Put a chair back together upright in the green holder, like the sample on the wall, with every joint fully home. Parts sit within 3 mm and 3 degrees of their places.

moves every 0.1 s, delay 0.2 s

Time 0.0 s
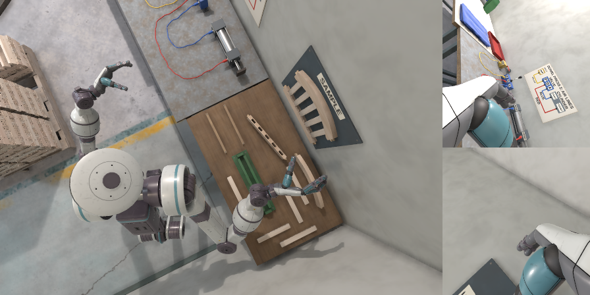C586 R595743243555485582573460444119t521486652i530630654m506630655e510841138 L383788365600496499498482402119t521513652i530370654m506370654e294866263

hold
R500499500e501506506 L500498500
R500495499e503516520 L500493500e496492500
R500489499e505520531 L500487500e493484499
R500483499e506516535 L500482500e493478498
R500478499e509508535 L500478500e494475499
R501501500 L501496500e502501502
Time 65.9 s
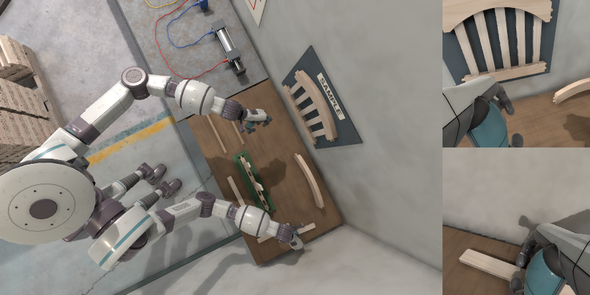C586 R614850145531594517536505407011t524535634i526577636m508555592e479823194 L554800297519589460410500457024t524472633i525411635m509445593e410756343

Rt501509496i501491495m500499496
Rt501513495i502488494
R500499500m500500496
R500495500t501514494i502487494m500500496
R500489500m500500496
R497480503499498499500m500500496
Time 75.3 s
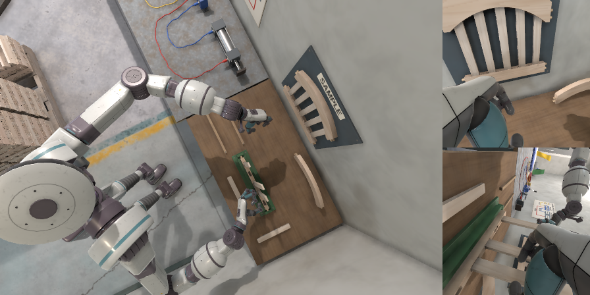C586 R553814201586539532468493594023t524528633i525589635m508554593e431802090 L554800297519589460410500457024t524472633i525411635m509445593e410756343

R502506477510513509500
R503508478510514509500
R505508479510514509500
R506507479510513509500e480519519
R507507480510513509500
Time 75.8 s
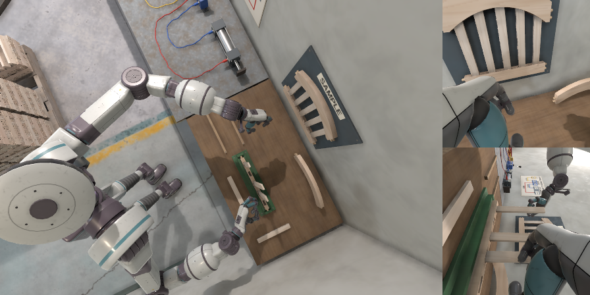C586 R553818189585549520493472596023t524528633i525589635m508554593e417807093 L554800297519589460410500457024t524472633i525411635m509445593e410756343

R508508480511514509500
R509507481511514509500
R509507481510514509500
R509507482510514508500
R509507483510515508500e491527542
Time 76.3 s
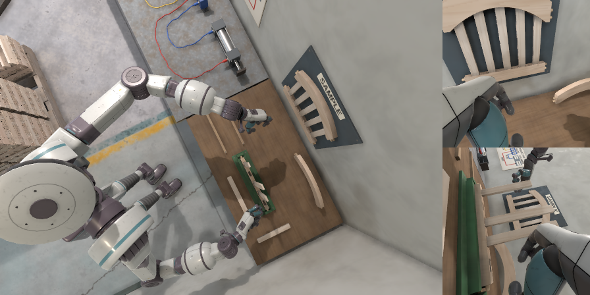C586 R557822178579560511522455587023t524528633i525589635m508554593e409817105 L554800297519589460410500457024t524472633i525411635m509445593e410756343

R510507484510515508500e494528546
R510507485510515508500e498523540
R510507485510514508500e500514526
R510505485510514508500e503508517
R511505485510515507500e504511524
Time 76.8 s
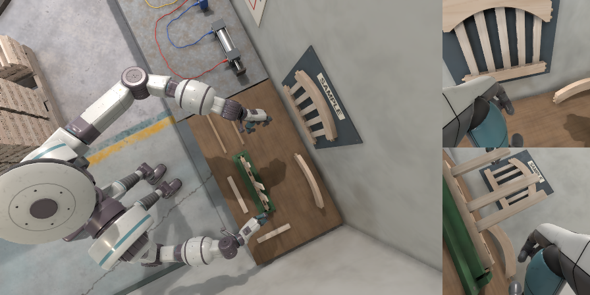C586 R562826169571570504550446568023t524528633i525589635m508554593e406830124 L554800297519589460410500457024t524472633i525411635m509445593e410756343

R511505486510515507500e505517539
R510505488510515507500e508520549
R510504489510515507500
R510506489510516507500
R510504489510516507500
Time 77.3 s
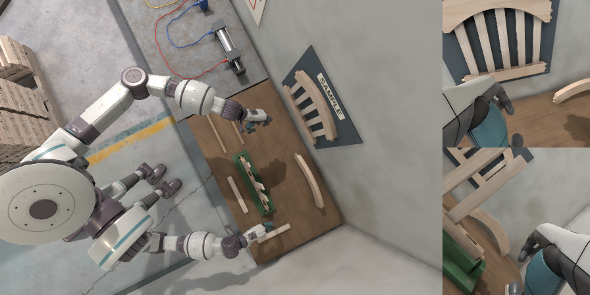C586 R567829162562579502571443541023t524528633i525589635m508554593e409836139 L554800297520589460410500457024t524472633i525411635m509445593e410756343

R510504489509515506500
R509504490509515506500
R509503491510516506500
R509502491509516506500
R509503491509516506500
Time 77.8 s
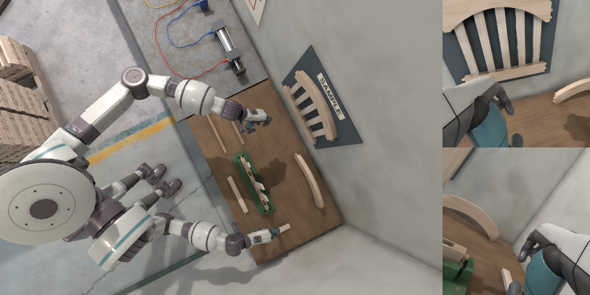C586 R571832156553585502585447508023t524528633i525589635m508554593e417842164 L554800297519589460410500457024t524472633i525411635m509445593e410756343

R508503492509516506500
R507503492509516506500
R507502493509516506500e522495529
R507501493509516506500e521495522
R507501492508517506500e524493527
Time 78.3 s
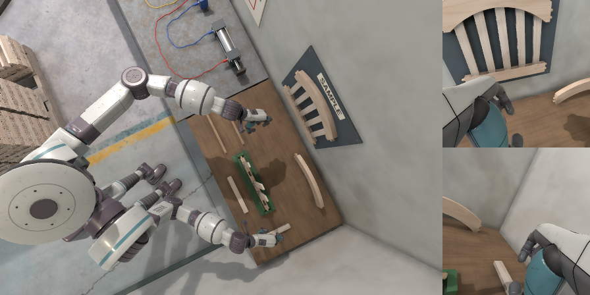C586 R575834152545589505587458474023t524528633i525589635m508554593e429842186 L554800297520589460410500457024t524472633i525411635m509445593e410756343

R507502493508517506500e525491532
R506502495509516505500e521493519
R505501495509516505500e519493513
R505501493508517505500
R505501494508517505500
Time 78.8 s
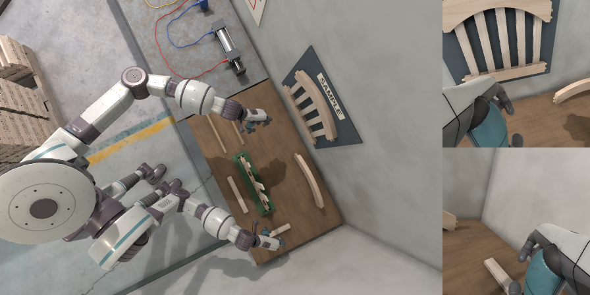C586 R578835148538592509578473444023t524528633i525589635m508554593e440839198 L554800297519589460410500457024t524472633i525411635m509445593e410756343

R504503495508516505500
R503503495508517505500
R503504496508517505500
R502506496507516505500
R501508496506514504500
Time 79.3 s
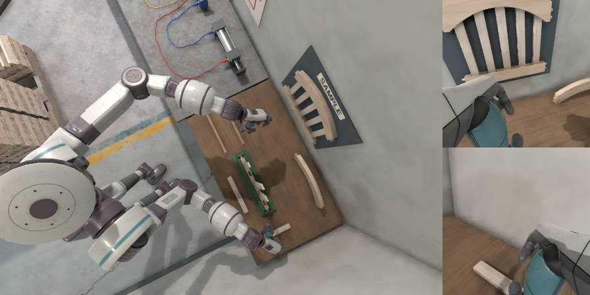C586 R580836145533593513558491419023t524528633i525589635m508554593e452833210 L554800297519589460410500457024t524472633i525411635m509445593e410756343

R500510497504511503500
R500507499502506502500
R501503500
hold
hold
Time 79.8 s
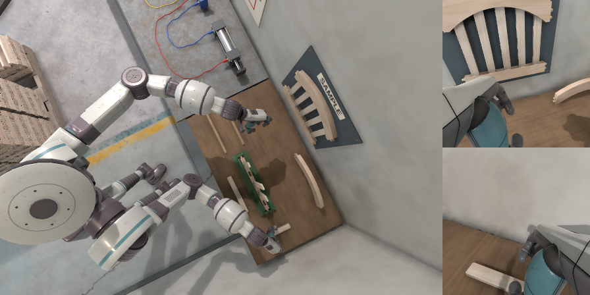C586 R580840144532594515542501409023t524528633i525589635m508554593e460827218 L554800297519589460410500457024t524472633i525411635m509445593e410756343

R499507501
R499514502499500500500
R500518502e487510488
R500517501e485514479
R500516500e488511483
R500512500
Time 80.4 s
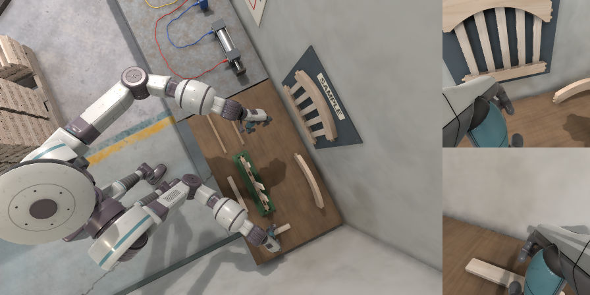C586 R580845145531594514542500409023t524528633i525589635m508554593e457829217 L554800297519589460410500457024t524472633i525411635m509445593e410756343

R500506501
hold
hold
hold
R500501500t500502500i500498500
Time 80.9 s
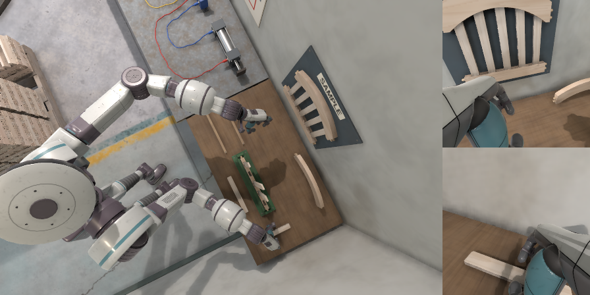C586 R580850145531594514542500409023t524528633i525589635m508554593e454832213 L554800297519589460410500457024t524472633i525411635m509445593e410756343

Rt500505500i500495500
R500501500
Ri500495500
Rt500502500i500495500
Ri501495500
Rt500502500i501495500
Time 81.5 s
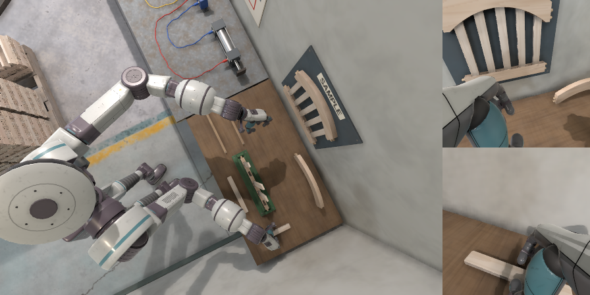C586 R580850145531594514542500409016t524532633i525584635m508554593e454832213 L554800297519589460410500457024t524472633i525411635m509445593e410756343

Rt500503500i501495500
Rt500504500i500495500
Ri500495500
Rt500503498i500496498m500500499
Rt501508496i502492496m500500496
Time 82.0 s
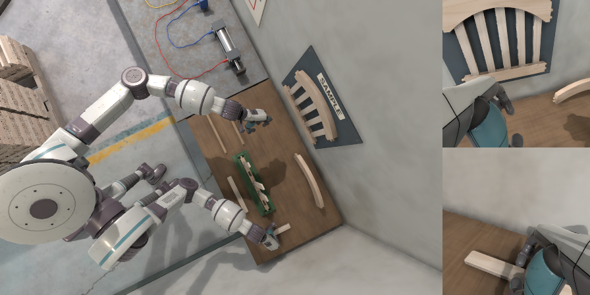C586 R580850145531594514542500409011t524535634i526577636m508554593e454832213 L554800297519589460410500457024t524472633i525411635m509445593e410756343

Rt501512494i502489493
R500500500m500500496
R500495500t501514495i502487494m500500496
R500489500499499500500m500500496
R500481502498496499500m500500496
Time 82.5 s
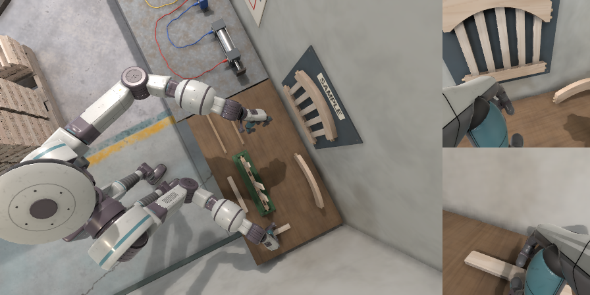C586 R580850145531594514542500409010t524535634i526577635m509554588e454832213 L554800297519589460410500457024t524472633i525411635m509445593e410756343

R499476503496492498500
R497474505494488497500t502514494m500500496
R496474506493485496500
R496475507492483496500m500500496
R497477507492482495500
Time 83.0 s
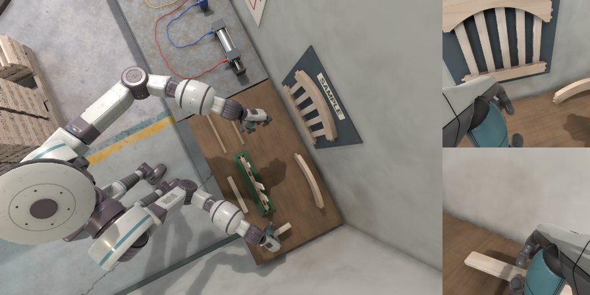C586 R579839146532594512554492416010t524535634i526577636m509554582e452833210 L554800297519589460410500457024t524472633i525411635m509445593e410756343

R497479507492482495500m500501498
R497480506492483495500
R497481506491483495500
R497482506491482494500
R496482506491482494500
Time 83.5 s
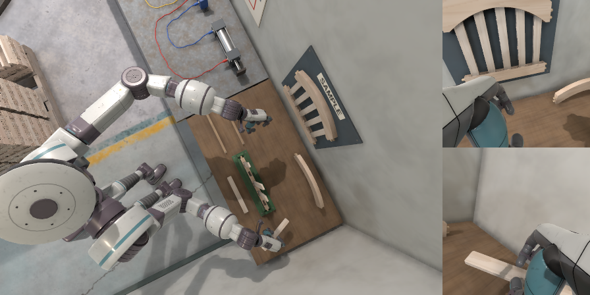C586 R578828150536593507575475439011t524535634i526577636m509555579e444838197 L554800297519589460410500457024t524472633i525411635m509445593e410756343

R496484506492483494500
R497484506491483494500
R497485505491483494500
R496486505491483494500e485500448
R496487505491483494500e482495429
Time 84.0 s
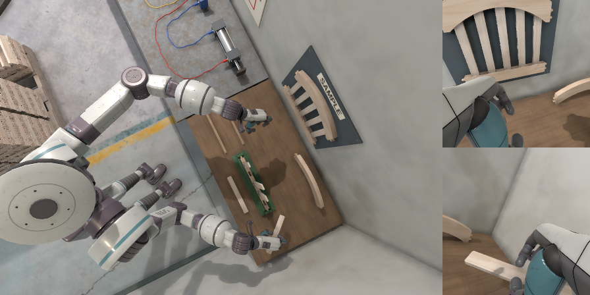C586 R576819153544590503586459471011t524535634i526577636m509555579e436841179 L554800297519589460410500457024t524472633i525411635m509445593e410756343

R497487505491483494500e482489420
R497487506491483493500e485485431
R496489506491483493500e487485445
R496490506490483493500
R497490506490483493500
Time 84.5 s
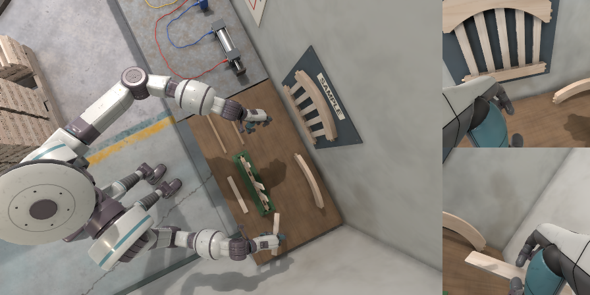C586 R575812156552585501585448505011t524535634i526577636m509555579e428838146 L554800296520589460410501457024t524472633i525411635m509445593e410756343

R497491506491484493500
R496492506491484493500
R496493506490484493500
R496493506490484492500
R497493507490484492500
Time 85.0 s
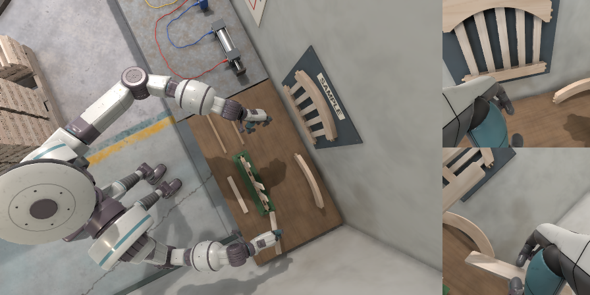C586 R573807159562579502572443539011t524535634i526577636m509555579e423828121 L554800297519589460410500457024t524472633i525411635m509445593e410756343

R497494507490484492500
R497495507490484492500
R496496508490485492500
R496496509490485492500
R496496509490485492500e513441455
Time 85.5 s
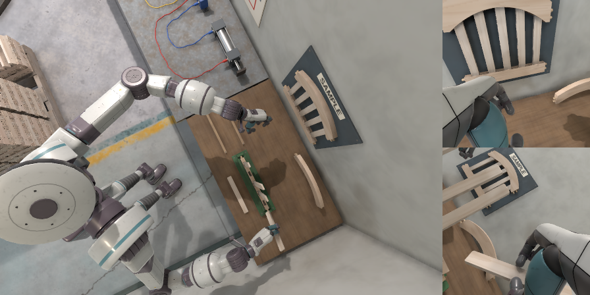C586 R571804163571570506549445568011t524535634i526577636m509555579e423809096 L554800297519589460410500457024t524472633i525411635m509445593e410756343

R496497510490485491500e518434457
R496498511490485491500e520434463
R496499512489485491500e523437471
R496499511490487492500e519458484
R496500510491488492500e507493498
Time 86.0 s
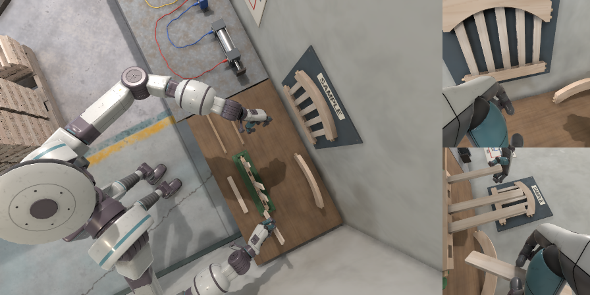C586 R569801169579560513520455587011t524535634i526577636m509555579e430780074 L554800297519589460410500457024t524472633i525411635m509445593e410757343

R496500511491488492500e499521509
R496498514491486491500e499532515
R495499515490486490500e500528514
R495500516490486490500e505520512
R495501517490486490500e508513509
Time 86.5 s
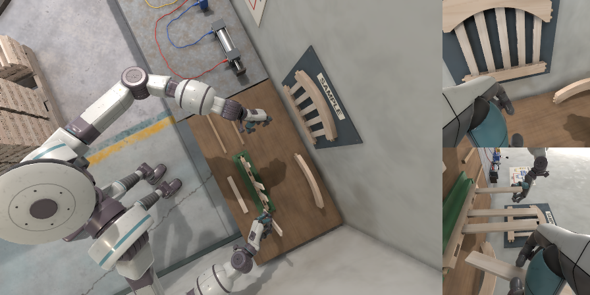C586 R567801176583550523492470595011t524535634i526577636m509555579e433777074 L554800297520589460410500457024t524472633i525411635m509445593e410756343

R495502518490486490500e511509508
R495502519490487490500
R496503518491488491500
R497505517493490493500
R499505515495493495500
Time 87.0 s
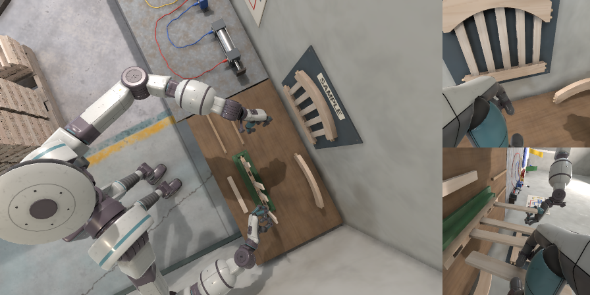C586 R565801186585540535465492593011t524535634i526577636m509555579e437784078 L554800297519589460410500457024t524472633i525411635m509445593e410756343

R500506512497496497500
R500506508
R500505505
R500503503
R500502502
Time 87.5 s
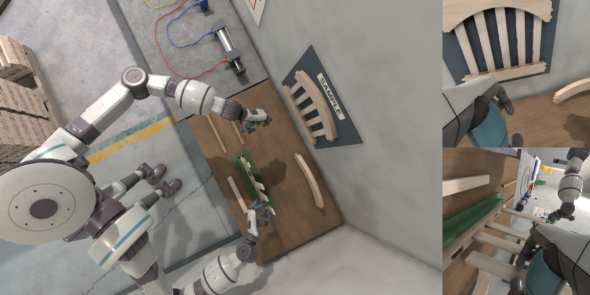C586 R565804192584536540457500590011t524535634i526577636m509555579e442786081 L554800297519589460410500457024t524472633i525411635m509445593e410756343

hold
hold
hold
R501506498499500500500 L493501490
R501512498499501500500 L485503479
R500514498e497502500 L475510470e488510505
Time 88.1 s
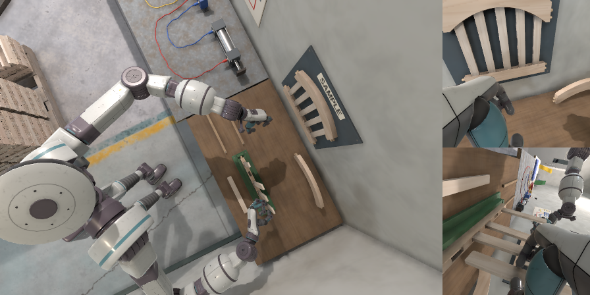C586 R565805193584537540457500590011t524535634i526577636m509555579e443786081 L554800297520589460410500457024t524472633i525411635m509445593e410756343

R499512499499501499500e497501500 L468515466e485513506
R500510499e498503501 L463518462e484517505
R500509500e498505502 L462519462e484520503
R500511500e498505503 L463520462e486520501
R500511500e498505503 L464520461e488521498
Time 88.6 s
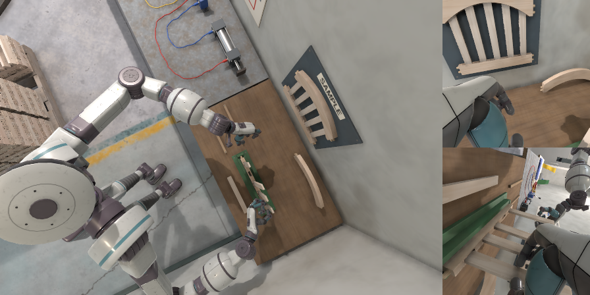C586 R565811192585536538458502591011t524535634i526577636m509555579e441788082 L539806280520589460410501457024t524472633i525411635m509445593e403762346

R500507500e499504502 L466520460499500501500e490522495
R500502500e500501501 L467520458e493522492
Rt500514493 L470521456e497523489
L473520454e502524485
L479520451e507524481
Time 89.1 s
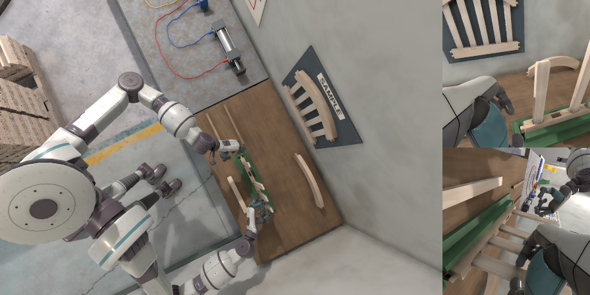C586 R565815192585536538458502591011t524535634i526577636m509555579e440790083 L520817259520589460410500456024t524472633i525411635m509445593e397774344

L485518449e512523476
L493518447e518521470
L500518447e523520466
L510516448e527517462
L517515449e530515459
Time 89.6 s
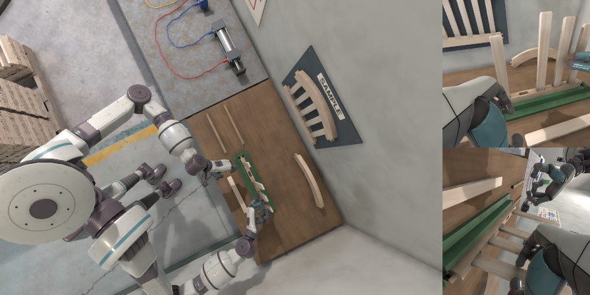C586 R565815192585537538458502591011t524535634i526577636m509555579e441790083 L512827233520589459410500457024t524472633i525411635m509445593e401787333

L525513452e531510457
L529515457e529508457
L527515467e522505464
L521515477e515505473
L512510489
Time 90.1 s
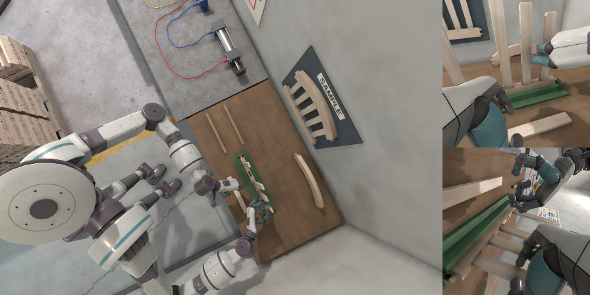C586 R565815192585537538458502591011t524535634i526577636m509555579e441790083 L523835208519589459410499457024t524472633i525411635m509445593e416793312

hold
hold
hold
R500503500t500511495i502490495 L500508501500500499500e492512495
R501505500t500504499i501496499 L501516500e486522489
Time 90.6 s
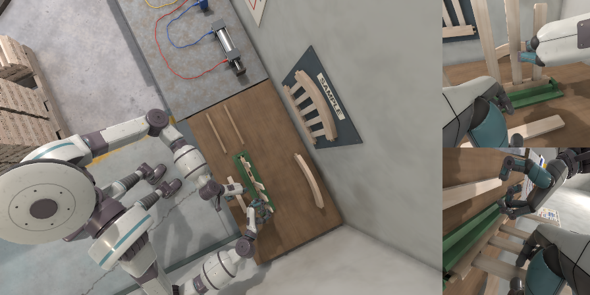C586 R565815192585537538458502591011t524535634i526577636m509555579e441790083 L527838203519589459410500457024t524472633i525411635m509445593e420795304

Rt500499500i500501500 L500521500e487521490
R500501499 L500519500
Rt500498500 L500517501
Ri499502500 L500514500
Rt500496500i499504500 L500508500
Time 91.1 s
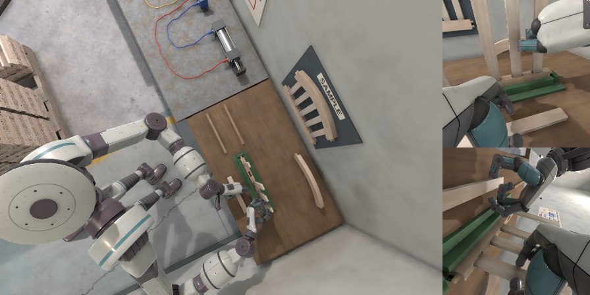C586 R565816192585537538458502591012t524534634i526578636m509555579e440790083 L527847204520589460410500457024t524472633i525411635m509445593e415802301

Rt500494500i499508500m500499505
Rt500493500i499510499m500500507
R499500500t500496499i499507499m500500507
R494500497t500499499m500500508
R488499494m500500507
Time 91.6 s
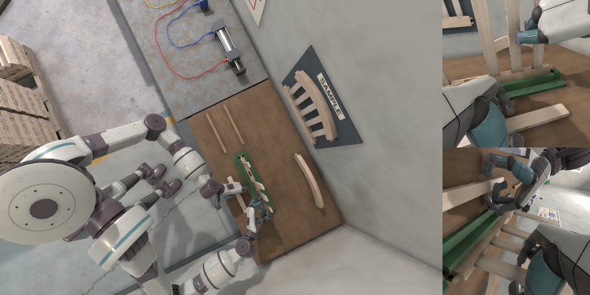C586 R565816192585537538458502591023t524527634i525587635m509555584e440790083 L527850203520589459410500457024t524472633i525411635m509445593e414804300

R484498492t500501500
R482497492m500500503e482498495
R484498493e484497495
R489498495e487498496
R495500497
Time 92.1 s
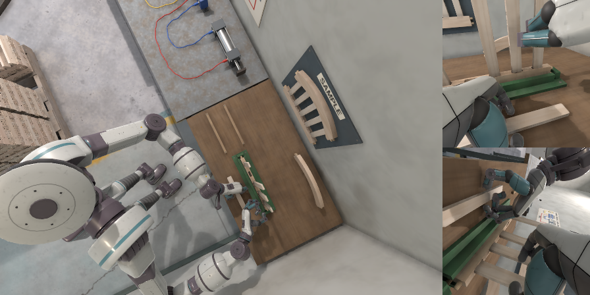C586 R558816189585537538458502591024t524527633i525589635m509555592e433790081 L527849204520589459410500457024t524472633i525411635m509445593e414803300

hold
R500500500
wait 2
Rt501498504i500504507m500500505
Rt500487515i500517517m499504525
Rt501473519i501532518m497530550
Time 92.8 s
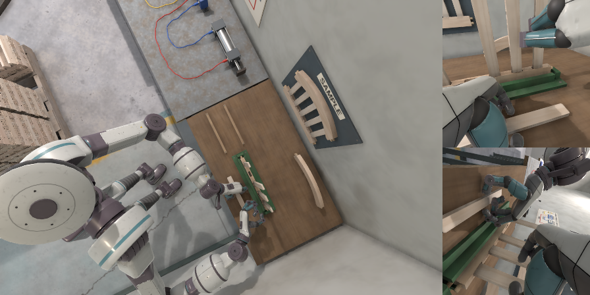C586 R556815188585537538458502591024t524527633i525589635m509554593e430790081 L527850204520589459410500457024t524472633i525411635m509445593e414803300

Rt499465514i504531511m497558553
Rt499471505i506523502m498569535
Rt497484499i504510499m500549512
Rm501524501
Rm500508500
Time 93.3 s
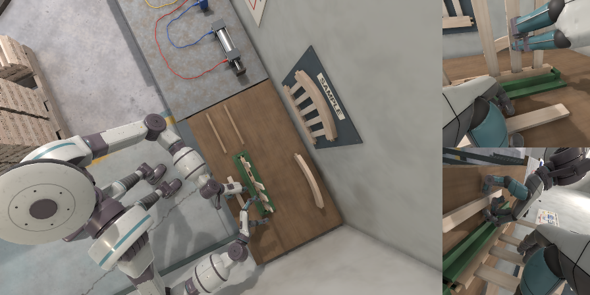C586 R556815188585537538458502591112t524489653i529628654m505616655e430790081 L527850204520589459410500457024t524472633i525411635m509445593e414803300

Rm500503500
hold
R496498497501502501500t500508502i500497501m500496500 Lt500497500i500503500
R489493491502505503500t500512502i500494501m500493500 Lt501495500i501505500
R483488483503509504500t500514501i500490501m500490500 L500501500
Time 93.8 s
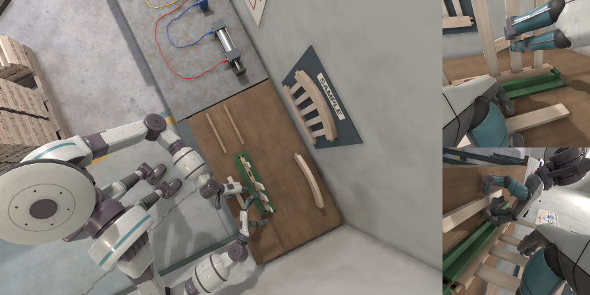C586 R555815188585537538458502591119t521487652i530630653m506630655e430790081 L527850204520589459410500457024t524472633i525411635m509445593e414803300

R482486476503514506500t500512500i500490500m500489500e472475482 Lt500497500i500505500
R486487473504516508500t500510500i500490500m500489500e477468480 Li500505500
R493487475505516508500t500510500i500490500m500489500e484468482 Lt500499500
R502489477506516508500t500510500i500489500m500489500e489479489 Lt500498500i501505500
R509490480506516509500t500511500i500489500m500489500e492499499 Lt500497500i500499500
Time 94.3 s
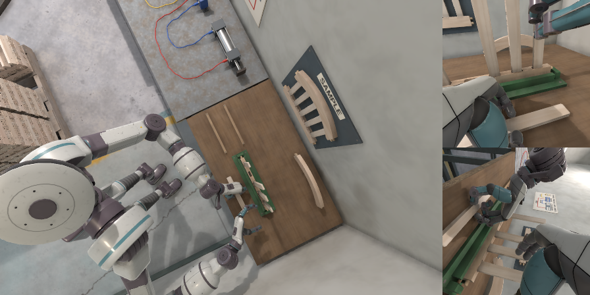C586 R548809176587544522479493598089t522506653i529615655m506615654e419780073 L527850203520589459410500457014t524467633i526419635m509445593e414803300

R514492483506516510500t500510500i500489500m500489500 L500500500t500496500
R520493486506516511500t500509500i500489500m500489500 Lt500501500i499500500
R525493489506515512500t500508500i500489500m500488500 Lt500499499i500505499m500500499
R529494493506514513500t500502500i500494500m500494500 Lt500499499i501506499m500501496
R532495497507514513500t500503499i500497499m500499499 Lt500497499
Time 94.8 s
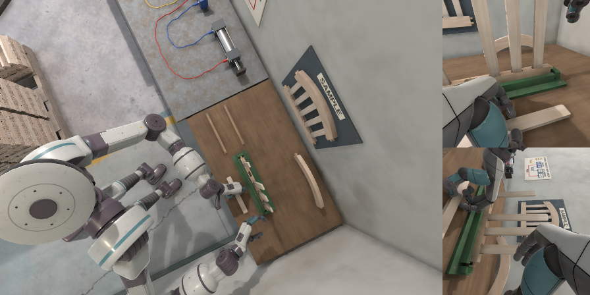C586 R554805166581558503510481598057t522520653i529598655m506598655e416782075 L527850204520589459410501457012t524464633i526420635m509445593e414804300

R535496500507513513500t500498500i500499500m500499500 Li501504499m500500496
R536497504508512513500t500502500i500496500m500496500 Lt501495498i501505498m500500496
R538498507508512513500t499500500i501500500m500500501 Lt501494498i501506498m500500496
R539499510508511514500t500510498i500495499m500498499 L500498500t500494498m500500496
R539499513508510514500t500501500i500499500m500499500e551501519 L500493500t500493498i501507498
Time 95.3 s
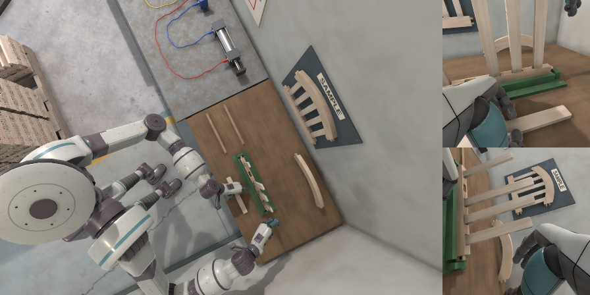C586 R572804165565576495537474589048t522523653i529591655m506591654e434794084 L527850204520589460410501457010t524465633i527422635m509446587e414804300

R539499516509510514500i500501500m500499500 L501488500502502499500t500492497i501508497m500499497
R538501518509510515500t500505500i500497500m500497500 L501483501505504498500e509487507
R538502520509509515500t500499500i500500501m500499500 L502481502508506497500t501490497i501509496m500499497e510485506
R537502522509509514500t500503500i500498500m500499500 L502482502511509496500t501492497i501508496m500499497e506491502
R536503525510508514500t500498500i500501500 L503484502513511496500t501493497i501507497e506493501
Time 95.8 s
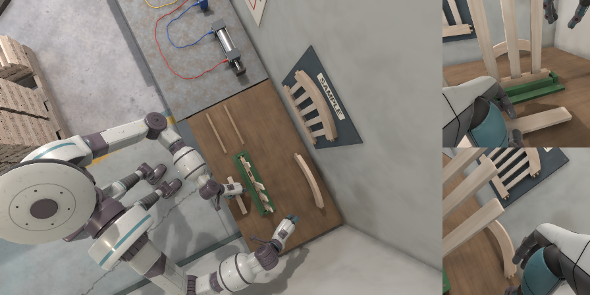C586 R591805172541591498560474576041t522528653i530589654m506589654e461793094 L528844204521591463408505460011t524465633i526422636m509445582e416801301

R535504527510508514500 L503484503514511496500t501493497m500500498e508489503
R534505528511508514500t500499500 L503485504515511495500e505494501
R533505529511507514500 L503486504515511495500e504494502
R531506530511507514500e535494533 L502488504515511495500e504493504
R529506531511507513500e532493533 L503487505514511495500e502496503
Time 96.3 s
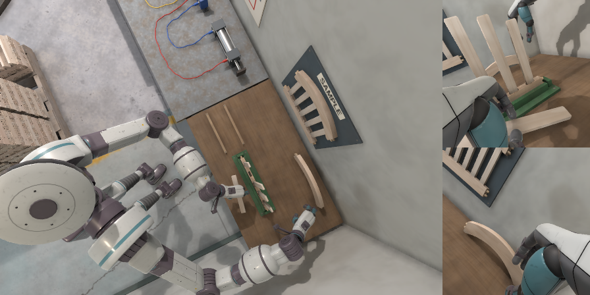C586 R609807186516598511577480561041t521527653i530589654m506589654e485785105 L529836206523596483404520481011t524465634i526422636m509444579e419796302

R527508532510506513500e529494533 L502489505513511495500e502495504
R525508533510506512500 L502489505513511495500e502494505
R524510535511506512500 L502488506514511495500e501496504
R523514538512506513500 L502488507514511495500e502494506
R522515539512506513500 L503488507514511495500e501495506
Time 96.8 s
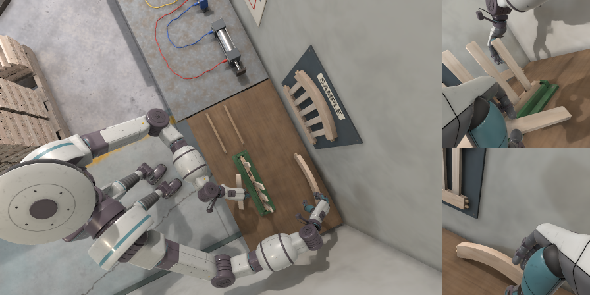C586 R623810203494595529587491548042t521527653i530589654m506589654e503781123 L531830210531595502405531507011t524465634i526422636m509445579e421793304

R518517535509505510500 L503487508515511495500e500495506
R513517527506504507500 L503487509515511495500e501492508
R507510515503502503500 L503486509515511494500t501492497i501508497e498494508
R502504506 L502486509514512495500e499492510
L502486510514512495500
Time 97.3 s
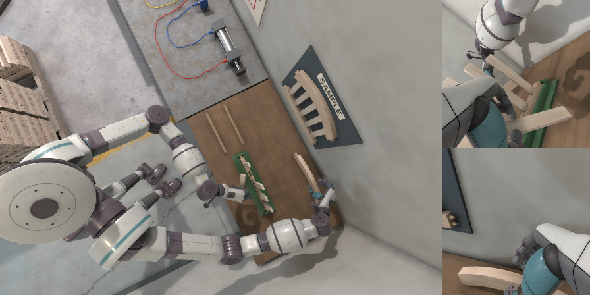C586 R632818220479587545592502539042t521527653i530589654m506589654e513783147 L533823215542588521413534535011t524465634i526422636m509445579e422790307

L503485511515511495500t501490496i502510495e501487513
L505484512515511495500t501491497i502508496e499490511
L505484513514511495500t501493497i501507496m500499499
L505482514515511495500t501491497i501508496e501481517
L505482513515512495500t501493497i501507497e498487514
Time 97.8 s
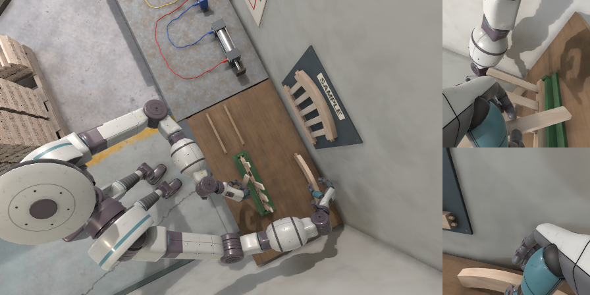C586 R632818220479587545592501539042t521527653i530589654m506589654e513783148 L536814221556576533426528561011t524465634i527423636m509445579e421785313

L505483513514512495500
L506482514514511495500t501492497
L507483513515511495500t501490496i502509496
L508485512514511495500
L508489511513510496500t501489495i501510495
